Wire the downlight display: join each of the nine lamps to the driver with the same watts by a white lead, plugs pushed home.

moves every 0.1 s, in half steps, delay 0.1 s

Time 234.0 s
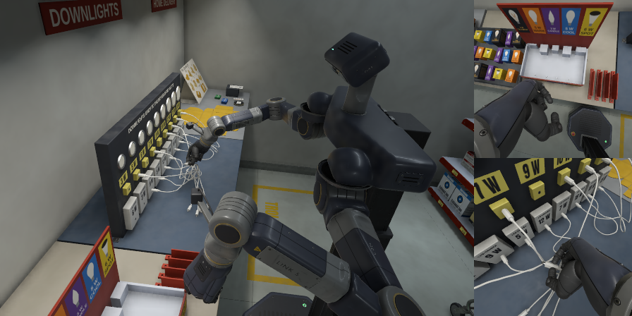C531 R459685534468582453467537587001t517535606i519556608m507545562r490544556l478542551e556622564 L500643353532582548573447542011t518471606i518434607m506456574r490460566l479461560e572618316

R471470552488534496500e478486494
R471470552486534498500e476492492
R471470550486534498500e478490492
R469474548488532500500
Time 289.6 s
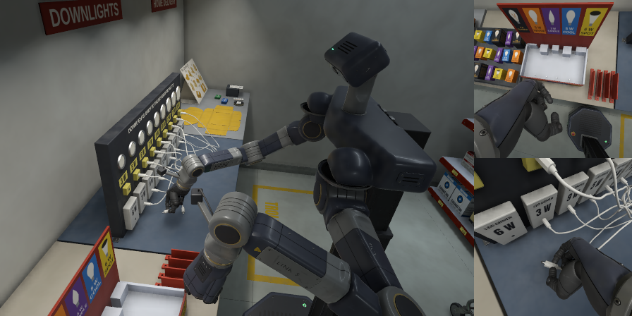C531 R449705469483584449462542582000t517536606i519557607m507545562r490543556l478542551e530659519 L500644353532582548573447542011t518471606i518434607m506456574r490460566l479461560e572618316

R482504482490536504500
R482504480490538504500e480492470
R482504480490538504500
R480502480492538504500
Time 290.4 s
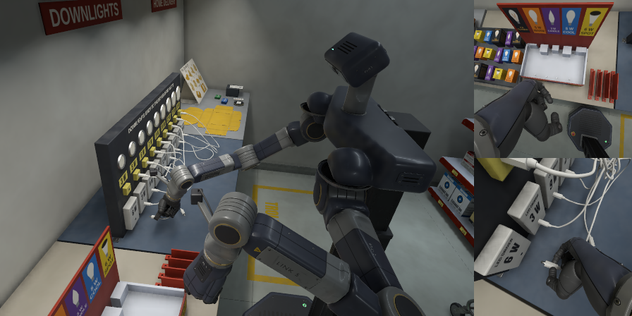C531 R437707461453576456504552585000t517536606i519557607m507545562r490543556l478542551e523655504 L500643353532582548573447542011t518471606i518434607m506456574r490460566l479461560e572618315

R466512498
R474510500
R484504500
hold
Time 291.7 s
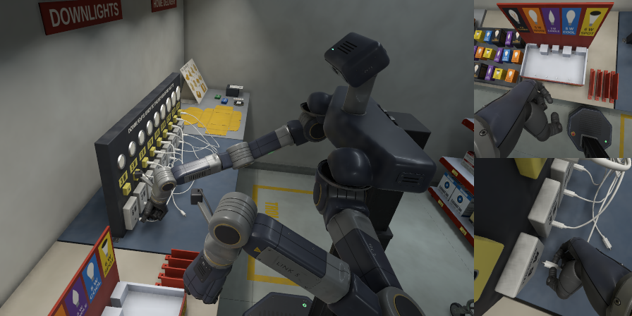C531 R427710461457579456511553584000t517536606i519557607m507545562r490543556l478542551e516647494 L500644353532582548573447542011t518471606i518434607m506456574r490460566l479461560e572618315

R494498502
R496496502
R496496502
R496494502
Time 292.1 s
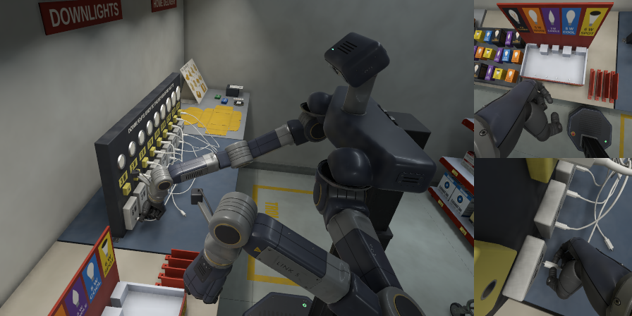C531 R426710461457579456512553584000t517536606i519557608m507545562r490543556l478542551e515645492 L500644353532582548573447542011t518471606i518434607m506456574r490460566l479461560e572618315

R496494500
R496496500
R496498502t505527479i506473478
R496496504
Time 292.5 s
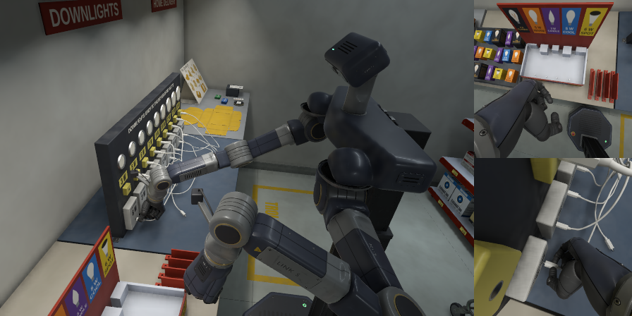C531 R425710461457579456512553584000t516537606i518557608m507545562r490543556l478542551e515644491 L500643353532582548573447542011t518471606i518434607m506456574r490460566l479461560e572618316

R496496504
R496492506
R494490504
R490490500
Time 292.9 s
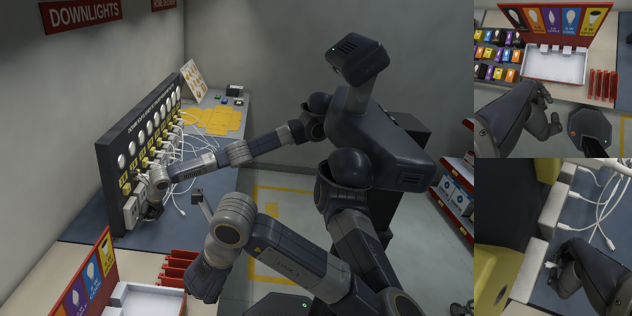C531 R424710461457579456512553584000t515537606i519557608m507545562r490543556l478542551e515643490 L500643353532582548573447542011t518471606i518434607m506456574r490460566l479461560e572618316

R484490498
R480490498
R482488500
R482486502
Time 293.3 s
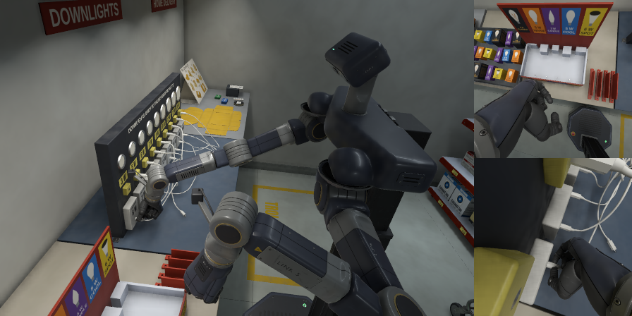C531 R423710461457579457513553584000t514538605i519558608m507545562r490543556l478542551e513639484 L500643353532582548573447542011t518471606i518434607m506456574r490460566l479461560e572618316

R482484502
R484484500
R488486500
R490488500
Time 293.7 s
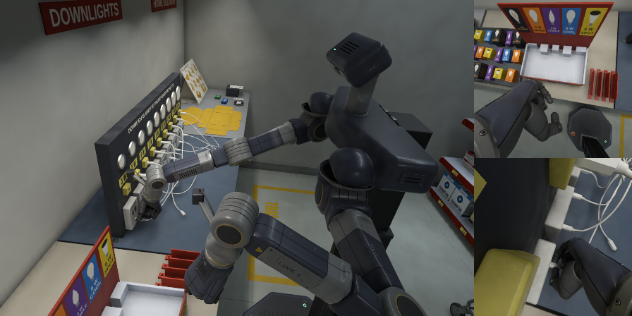C531 R422709461457579457513553584000t512539604i518559608m507545562r490543556l478542551e513637482 L500643353532582548573447542011t518471606i518434607m506456574r490460566l479461560e571618316

hold
hold
R496494502t510525482i507472478
R500496502t508518489i505478485m500499503r500499502l500499501
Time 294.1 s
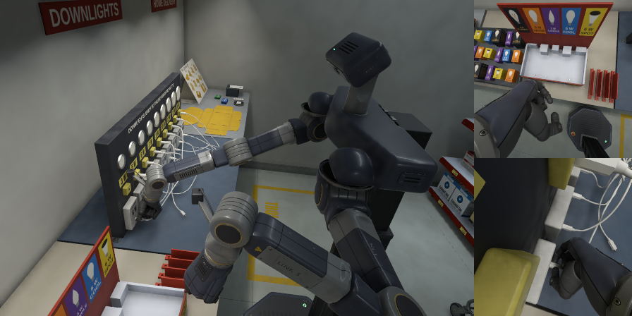C531 R422709461457579457513553584000t512539604i518559608m507545562r490543556l478542551e513638484 L500643353532582548573447542011t518471606i518434607m506456574r490460566l479461560e572618316

R500498502t506504498i501493495m500498507r500499503l501498505
Rt505492501i500505499m499500508r500498508l500499506
Rt505491502i499507500m499500509r500499505l501499507
R502494500t503491503i499507501m500500502
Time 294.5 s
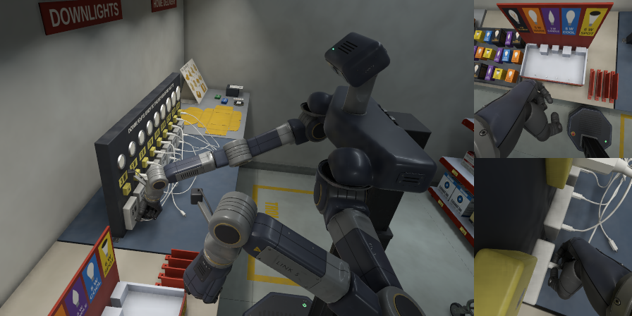C531 R422709461456579456512553584004t517534605i518561607m506544570r490541562l478540556e513640486 L500644353532582548573447542011t518471606i518434607m506456574r490460566l479461560e572618316

R510488506t500496501m500500502r500500502
R520480512500500498500t500499500i500501500m500500502r500500502
R540476517r500500502
R558476515t500501500i500499500r500500502e519542572
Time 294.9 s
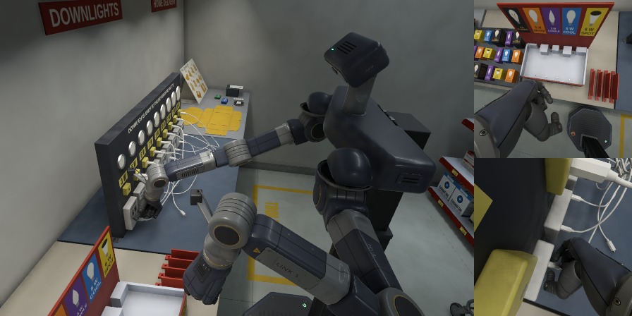C531 R424706462457579456512553584012t518528607i518566608m506544574r490540565l479539559e515645494 L500644353532582548573447542011t518471606i518434607m506456574r490460566l479461560e572618315

R566482515502496498500
R566486511504488498500
R556490511504478498500
R542494511506470496500
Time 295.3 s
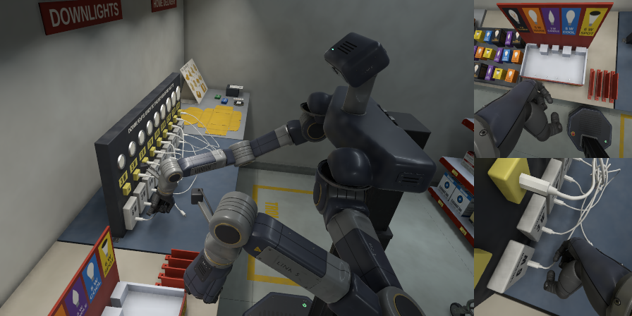C531 R437703464460580455507551586011t518529607i517565608m506544574r490540566l479539559e522653507 L500643353532582548573447542011t518471606i518434607m506456574r490460566l479461560e572618315

R532498512508464496500
R528498512508462498500
R526498514508462498500
R526496514508462500500
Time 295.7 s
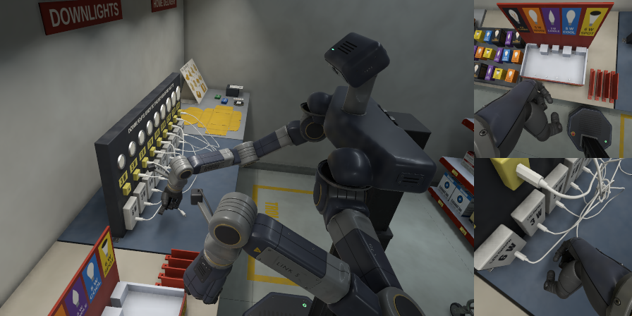C531 R445702467474584452485546588011t518529607i517565608m506544574r490540566l479539559e526656514 L500644353532582548573447542011t518471606i518434607m506456574r490460566l479461560e572618316

R528498512508462500500e514502530
R526498512508464500500
R526496512508464500500
R526496512508462502500
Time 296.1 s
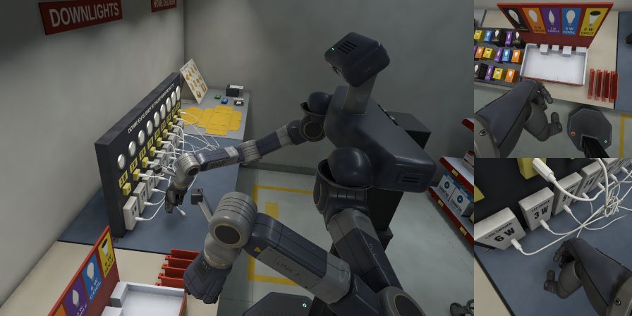C531 R450702469488587452461541583011t518529607i517565608m506544574r490540566l479539559e529657520 L500643353532582548573447542011t518471606i518434607m506456574r490460566l479461560e572618316

R526496512508462502500
R526498512508464502500
R526498512508464504500e518500530
R524496514508464504500
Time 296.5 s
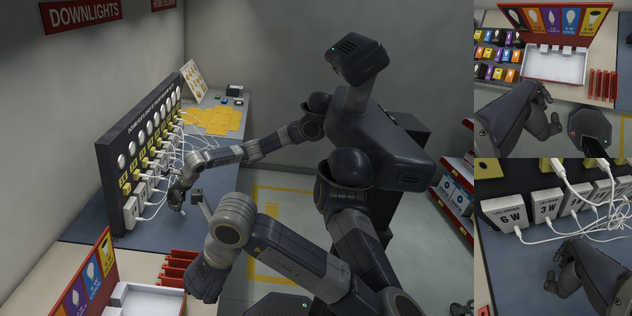C531 R456702472500590456438535571011t518529607i517565608m506544574r490540566l479539559e534658527 L500644353532582548573447542011t518471606i518434607m506456574r490460566l479461560e572618316

R520496514508464504500
R514498514506462504500
R506498514506462504500
R500496514506464506500
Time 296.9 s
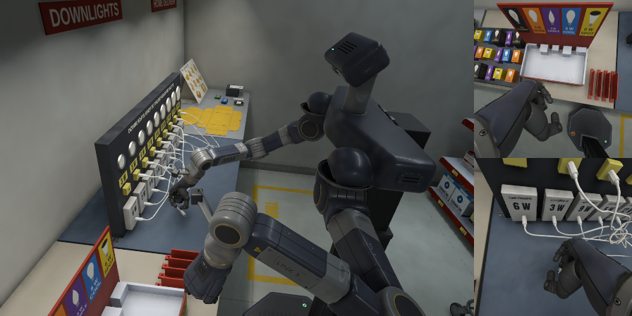C531 R460702475509592462420529552011t518529607i517565608m506544574r490540566l479539559e537658532 L500643353532582548573447542011t518471606i518434607m506456574r490460566l479461560e572618316

R498496514506464506500e504488522
R498498516506464506500e504486522
R496498516504464508500e506488520
R496496514504462508500
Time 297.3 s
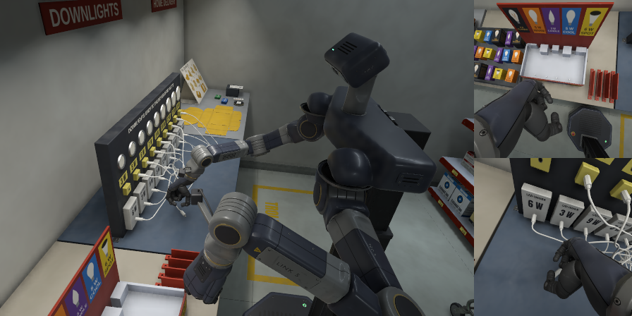C531 R459701478514594470407523529011t518529607i517565608m506544574r490540566l479539559e538655536 L500643353532582548573447542011t518471606i518434607m506456574r490460566l479461560e572618316

R498496514504464508500
R498498514504464508500
R498498516502464508500
R498496514502464508500
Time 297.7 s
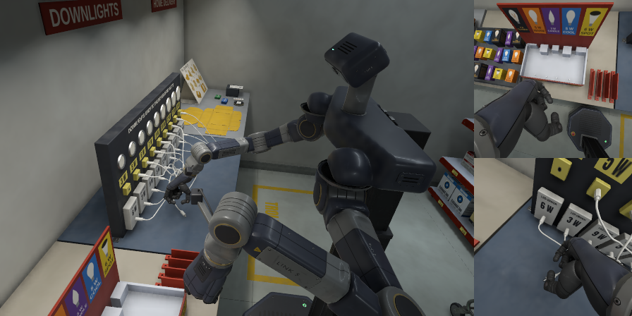C531 R458701481516596477401517503011t518529607i517565608m506544574r490540566l479539559e540654540 L500643353532582548573447542011t518471606i518434607m506456574r490460566l479461560e572618316

R496496514502464510500
R496496514502462510500
R498498514500462508500e502488512
R500500514500464508500
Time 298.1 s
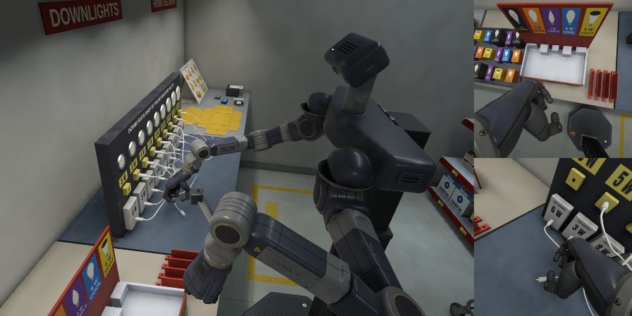C531 R457700484515597482404510476011t518529607i517565608m506544574r490540566l479539559e541652542 L500643353532582548573447542011t518471606i518434607m506456574r490460566l479461560e572618316

R502504514500464510500
R506510512500464510500
R510514512498464508500
R510516512498466508500
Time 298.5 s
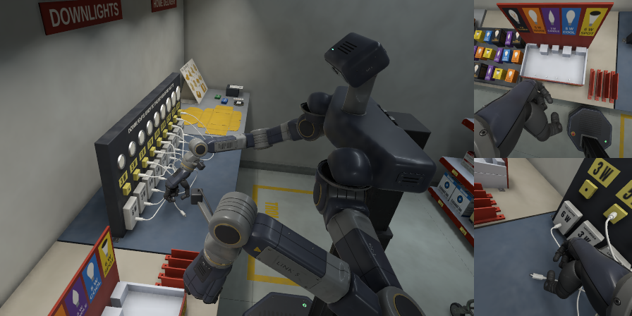C531 R457702486513598486413504451011t518529607i517565608m506544574r490540566l479539559e542653543 L500643353532582548573447542011t518471606i518434607m506456574r490460566l479461560e572618316

R510514510498474506500
R508510506498482504500
R506506504498488504500
hold
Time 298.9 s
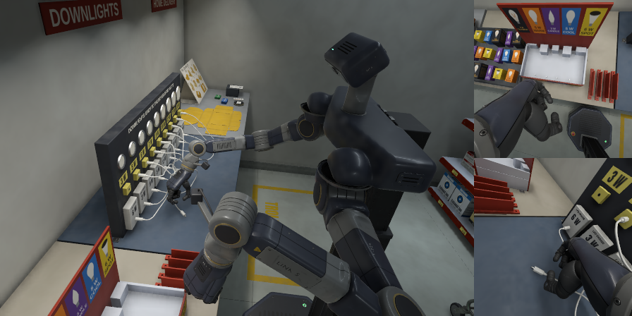C531 R459705488511598487423500436011t518529607i517565608m506544574r490540566l479539559e544654542 L500643353532582548573447542011t518471606i518434607m506456574r490460566l479461560e572618316

hold
hold
R506512496500502498500
R512526492498504496500
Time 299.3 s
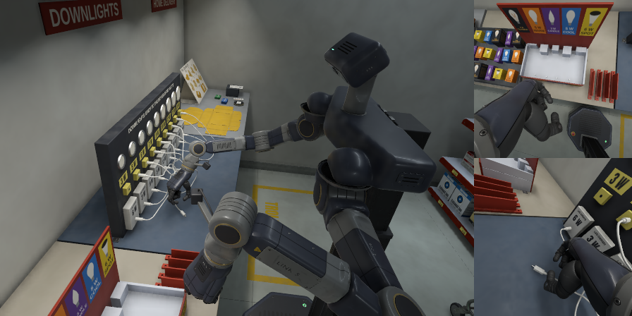C531 R459705488511598486424499435011t518529607i517565608m506544574r490540566l479539559e544655542 L500643353532582548573447542011t518471606i518434607m506456574r490460566l479461560e572618316

R512538492496506496500e506512492
R510542494
R506540498
R504538498500500500500
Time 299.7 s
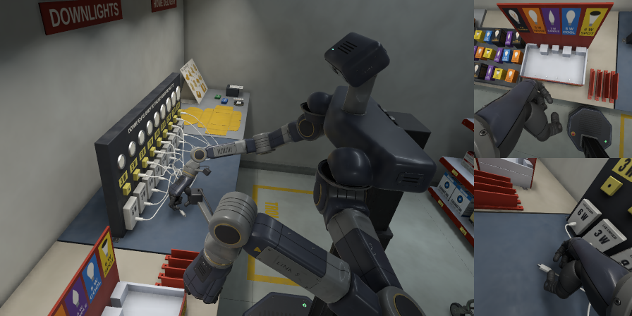C531 R461714486513598484422500437011t518529607i517565608m506544574r490540566l479539559e545658540 L500643353532582548573447542011t518471606i518434607m506456574r490460566l479461560e572618316

R502528502
R502520500
R502510500
hold
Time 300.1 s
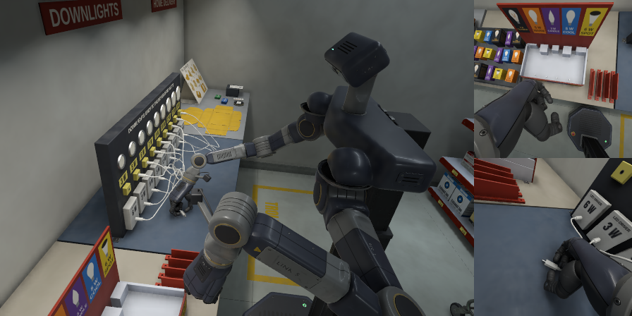C531 R461720486513598484422500438011t518529607i518565608m506544574r490540566l479539559e545660538 L500643353532582548573447542011t518471606i518434607m506456574r490460566l479461560e572618316

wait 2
Rt500504500i501495500
hold
Ri501495500
Ri500495500
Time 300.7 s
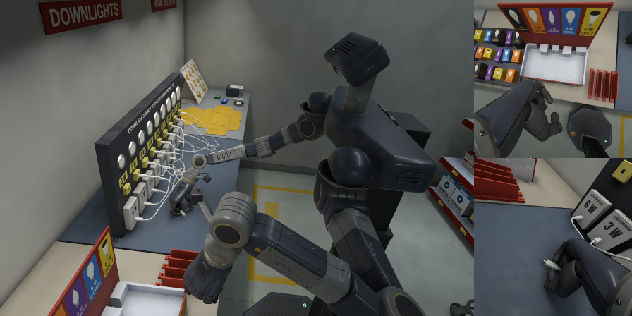C531 R461720486513598484422500438006t518532606i518561608m506544574r490540566l479539559e546660538 L500643353532582548573447542011t518471606i518434607m506456574r490460566l479461560e572618316

Rt500502500i500495500
Rt499502500i500495500
Rt500503498i501495498r500500499
Rt502514492i503486491m500500497r500500497l500500498
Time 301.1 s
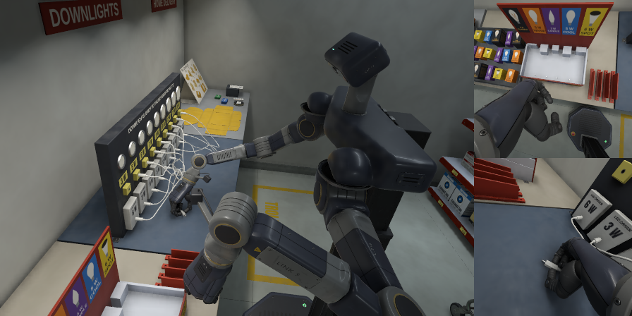C531 R461720486513598484422500438003t518533607i518557608m506544574r490540566l479539559e545660538 L500644353532582548573447542011t518471606i518434607m506456574r490460566l479461560e572618316

Rt503524484i505479483
Rt503525483i505478482m500500497r500500497l501500497
R504492500500504500500t504526483i506476482m500500497r500500497
R506478496500508500500t503522487i504479486m500500497r500500497l501501498
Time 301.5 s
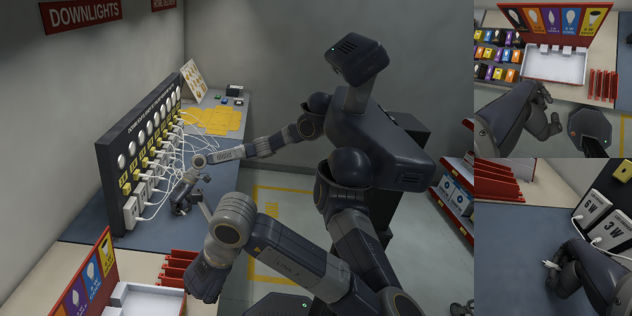C531 R461720486513598484422500438000t518535605i519556607m506544571r490540563l479540557e546660538 L500643353532582548573447542011t518471606i518434607m506456574r490460566l479461560e572618316

R508462492500514500500t503518490i504482489m500500497r500500497l500500498
R510448490500522498500t502514492i503486491m500500497r500500497l500500498e510488520
R508446486500530496500t501512494i502488493m500500497l500500498e504486518
R504456486500534494500t502513493i503487492m500500497r500501497l500501498e498490510
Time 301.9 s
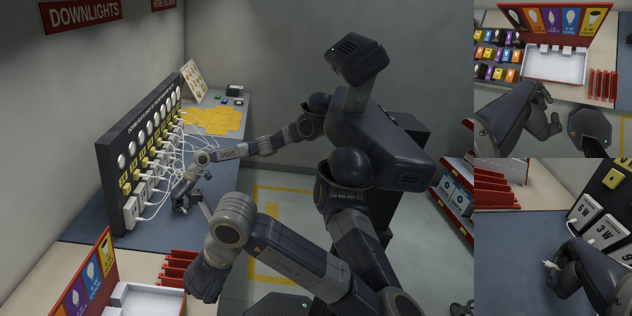C531 R462711484512598483414501449000t518535606i519556608m506544567r490540559l479540554e548658542 L500643353532582548573447542011t518471606i518434607m506456574r490460566l479461560e572618316

R500466486498536492500t502516491i503484489m500500497l500501498e492494500
R496474488498536490500t503519489i503482487l500501498e486496494
R494480488498536490500m500501498r499501499e482496492
R494480488498536490500t503514492i503486491m500501498r499501499l500501498
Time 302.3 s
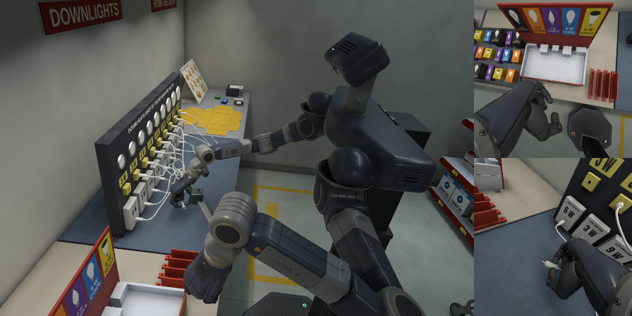C531 R462704481513597479404507473000t517535606i519556608m506544563r490541557l478541551e546657541 L500644353532582548573447542011t518471606i518434607m506456574r490460566l479461560e572618316

R494478488498536490500t503512494i503488493r500501499l500501499
R496480488496536490500r500502499
R496480488496536492500t502512494
R494480488496536492500
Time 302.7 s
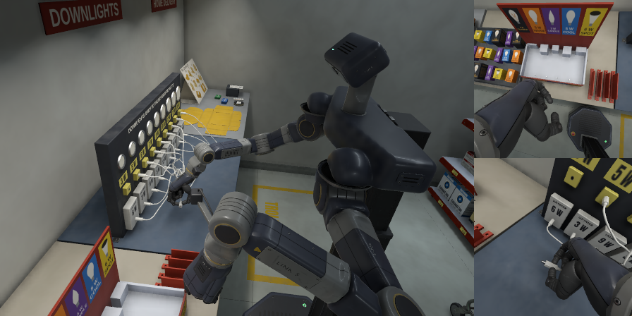C531 R460700478513595473401514500001t518535606i519556608m506545562r490543555l478542550e542657538 L500643353532582548573447542011t518471606i518434607m506456574r490460566l479461560e572618315

R494480488494536492500
R496480488494538492500
R496482488494538492500e478494484
R496480488494536494500e478492484
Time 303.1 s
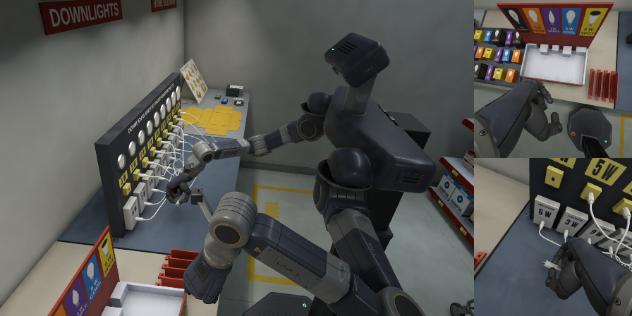C531 R459696475511594466406520527001t518535606i519556608m506545562r490543555l478542550e538657534 L500643353532582548573447542011t518471606i518434607m506456574r490460566l479461560e572618316

R494480488492536494500e478494482
R494480488492536494500
R494480488492536494500
R492478490492536494500
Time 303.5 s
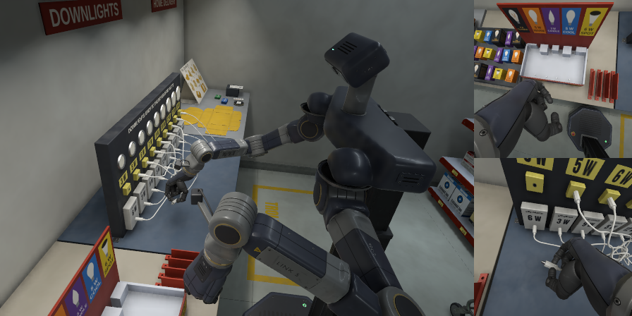C531 R457692472505591459417527550001t518535606i519556608m506545562r490543555l478542550e534656530 L500644353532582548573447542011t518471606i518434607m506456574r490460566l479461560e572618316

R490480490492538496500
R488480488490538496500
R484480488490536498500
R482480490490536498500e476486478
